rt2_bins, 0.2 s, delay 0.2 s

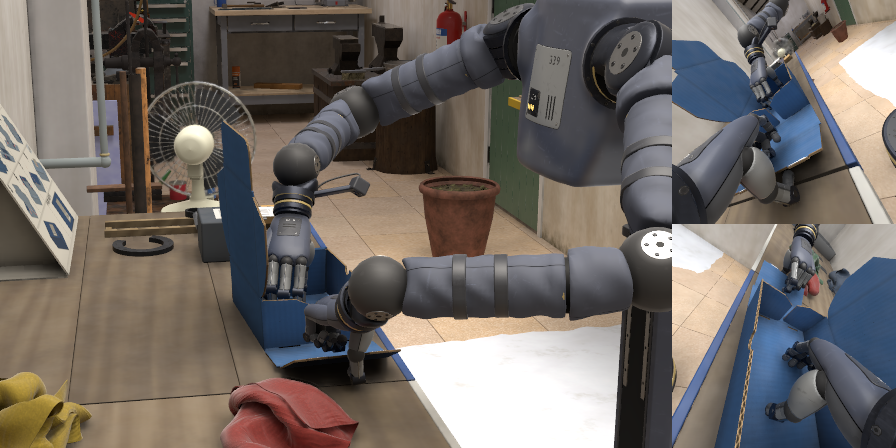R 493 -41 838, 1 0 -100, 34 94 1, 70, tips 15 7 125, 21 94 125, 4 90 126, -12 95 121, -27 94 107. L 482 206 834, 3 -30 -95, -10 95 -31, 29, tips 16 -17 107, 16 -78 107, 6 -44 74, -10 -40 66, -21 -39 59. Base. Camera 817 1547 1372, -23 -94 -24, -97 24 0

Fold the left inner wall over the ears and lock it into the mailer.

0 128 128 128 128 128 128 59 129 126 128 128 128 128 128 130 127 128 128 128 128 128 128 129 112 151 133 129 130 177 128 128 128 128 128 128 128 128 128 128 128 128 128 128 128 128 128 128
